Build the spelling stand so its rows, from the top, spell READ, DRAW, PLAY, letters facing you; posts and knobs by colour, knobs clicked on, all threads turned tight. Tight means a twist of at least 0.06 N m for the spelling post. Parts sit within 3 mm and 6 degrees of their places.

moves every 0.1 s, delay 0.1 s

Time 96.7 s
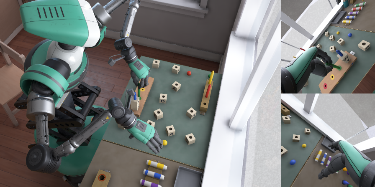C551 R506746386500600500595500469096t515488623i521606624m504606625r487607622l472604602e414736362 L501757468500600500436500577004t516465624i524446625m506446625r490460561l479460555e494693572

L500499500499547500500r500499497l500500498
L500499500499547500500e508530506
L500499500500547501500t499486495r500499498l500499498
L500499500500549501500
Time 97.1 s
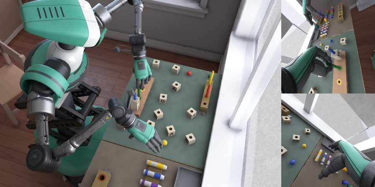C551 R506745386500600500595500469096t515488623i521606624m504606625r487607622l472604602e414736362 L501757468501600500497500600004t516465624i524446625m506447625r490459558l479460552e497705575

L500500500500554501500
L499500500500559501500r500499499l500499499
L499499500500561501500e522513457
L499499500500561500500
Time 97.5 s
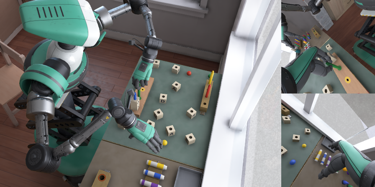C551 R506746386500600500595500469096t515488623i521606624m504606625r487607622l472604602e414736362 L501757468501600500566500575004t516465623i524446625m506446625r490458556l478459551e504712563

L499499500501561500500e516505447
L499499500501561500500t498487495r499499500
L499499500501560500500e507499446
L499499500501560500500e503495450
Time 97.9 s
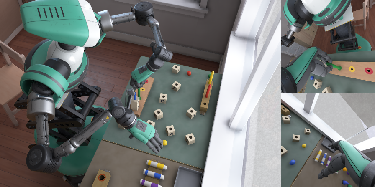C551 R506745386500600500595500469096t515488623i521606624m504606625r487607622l472604602e414736362 L501758469501600499600500501004t516465623i524446625m506446625r490457556l478459551e509714543

L500499500502561499500e497479453
L500499500502557499500t498492498i499504499m500504498e491464460
L500499500502547499500t500499500i500501500m500501500e487459471
L499499501501534500500t500501500i500499500m500499500e488467481
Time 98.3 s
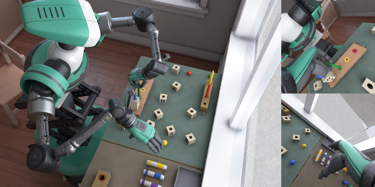C551 R506746386500600500595500469096t515488623i521606624m504606625r487607622l472604602e414736362 L502758469500600499571499430005t516465624i524446625m506446625r490457556l478458551e507703528

L500499501501518500500t500501500i500499500
Lt499502500i500498500m500498500
L500499500t499502500i500497500m500497500
Lt499506500i500491500m500489500r500501502l500501502
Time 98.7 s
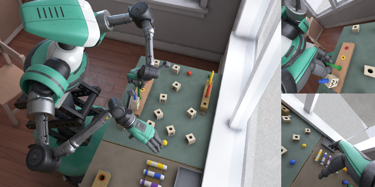C551 R506746385500600500595500469096t515488623i521606624m504606625r487607622l472604602e414736362 L502757469500600499553500415009t516468624i524444625m506444625r490457556l478458551e505699526

Lm500489500r501503504l500501503
Lt500502500m500493500r500502506l501502506
L500500500500495499500l500500504
L500500500500484500500i500499500l500500502
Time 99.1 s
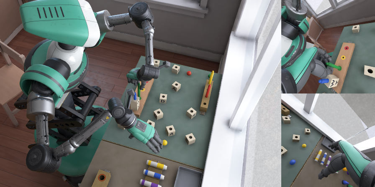C551 R506746386500600500595500469096t515488623i521606624m504606625r487607622l472604602e414736362 L501757469500600500554500416023t515473624i524435625m506434625r490460561l478460555e505699526

L500500500500469500500r500500502l500500502e502500512
L500500500500454500500r500501503
L500499500500445500500r500500502e502499533
L499499500499441500500r500500502l501500502
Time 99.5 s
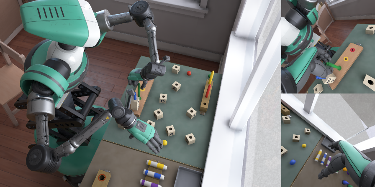C551 R506746385500600500595500469096t515488623i521606624m504606625r487607622l472604602e414736362 L501758468501600500581499442023t515472624i524435625m506434625r490460564l478460557e506699530

L499499500499440500500
L499500501500440500500
L500499500500440500500l500501501
L500499500499440500500e484495552
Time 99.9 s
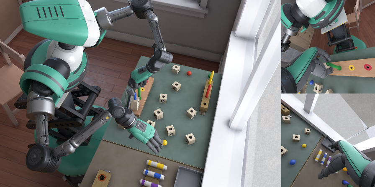C551 R506746386500600500595500469096t515488623i521606624m504606625r487607622l472604602e414736362 L501757468501600501595499531023t515472624i524435625m506434625r490460566l479460559e504700553

L500499500499440500500
L500499500499440500500e474480540
L500499500499442500500
L500499500499447499500e469462517
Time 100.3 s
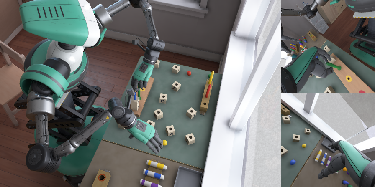C551 R506746386500600500595500469096t515488623i521606624m504606625r487607622l472604602e414736362 L502757468500600501541500591023t515472624i524435625m506434625r490460566l478461560e495693569

L499499499499452499500
L499499500500458499500
L499500501500465500500e476466489
L500500501500469500500e489486494
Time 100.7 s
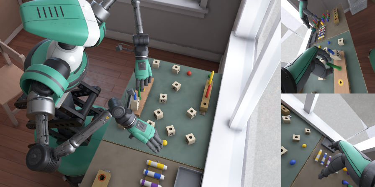C551 R506746386500600500595500469096t515488623i521606624m504606625r487607622l472604602e414736362 L501757468500600500479500598023t515472624i524435625m506434625r490460566l478461560e483675568

L500500500500470500500e498496495
L501499500500465500500e501494489
L500499500500459499500e507497483
L500499499500454499500e516502476
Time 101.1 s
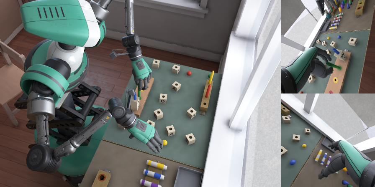C551 R507745386500600500595500469096t515488623i521606624m504606625r487607622l472604602e414736362 L501757468499600500438500579023t515472624i524435625m506434625r490460566l478461560e484674564

L500500499500448500500e525509466
L500500500500443500500t500498500i500503500m501503500e530515456
L499500500500440500500t500497500i500505500m501504500e527515448
L499500500500442500500t500497500i500505500m500504500
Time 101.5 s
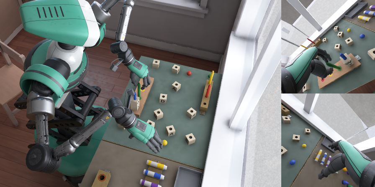C551 R506746386500600500595500469096t515488623i521606624m504606625r487607622l472604602e414736362 L502757468500600499404500527022t515472624i524435625m506435625r490460566l478461560e491677553

L499500500501451500500t500497500i500505500m500504500
L498500501501463500500t499497500i500505500m500504500
L499500501501479501500i500505500m500504500
Lt500497500i500506500m500505500
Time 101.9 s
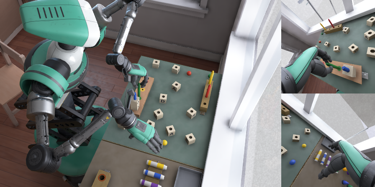C551 R506746385500600500595500469096t515488623i521606624m504606625r487607622l472604602e414736362 L502757468501600499408500460012t515468624i524442626m506440625r490460566l478461560e495679535

Lt500497500i500506500m500505500
L500500501500503500500t500501500m500505500
L500500500500514500500t500499500i499502499m500501500e499498512
L500500500500528500500t501491498i498504498m500502498r500500499l501499499
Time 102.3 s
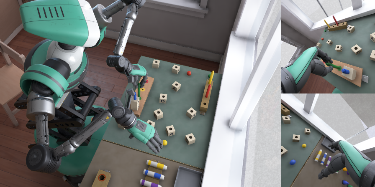C551 R506746385500600500595500469096t515488623i521606624m504606625r487607622l472604602e414736362 L502757468500600500410500456007t515468624i525447626m507445626r490460566l478461560e495679535

L499500500500543500500t502484495i498506497m499505497r500500497l501500497e501504540
L499500500499554500500t502482494i498508497m499506497l501500497
L500500500499559500500i498509497r500500497l501500497e500520562
L500500500500560500500m500507497r500500497l501499497
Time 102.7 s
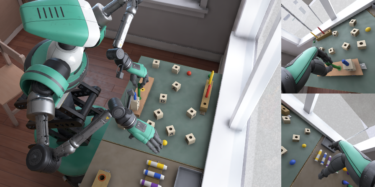C551 R506746385500600500595500469096t515488623i521606624m504606625r487607622l472604602e414736362 L502757468500600500400500507004t516465624i524448625m506445625r490460563l479461557e495681548

L500500500500558500500t501484495e495530556
L500500500499556500500r500500497l500500498
L500500500499552500500r500499497l500500498
L500500500499548500500e499524521
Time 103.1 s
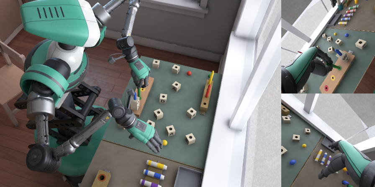C551 R506746386500600500595500469096t515488623i521606624m504606625r487607622l472604602e414736362 L501757468500600500443500582004t516465624i524448626m506445625r490460560l479460554e494695573

L500500500499546501500t500484494r500499498l500499498
L500500500499547501500
L501500500500548501500
L501500500500552500500r500499499l500499499
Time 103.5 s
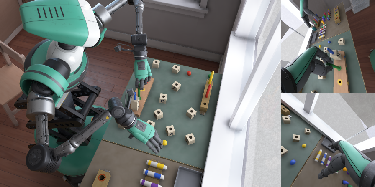C551 R506746386500600500595500469096t515488623i521606624m504606625r487607622l472604602e414736362 L501757468500600500505500600004t515465624i524448626m506445625r490459557l479459552e497704574

L500500500500557500500
L500500500500560501500e522515462
L500500499500560501500m499508496r499499499
L500500499500560500500e518506449
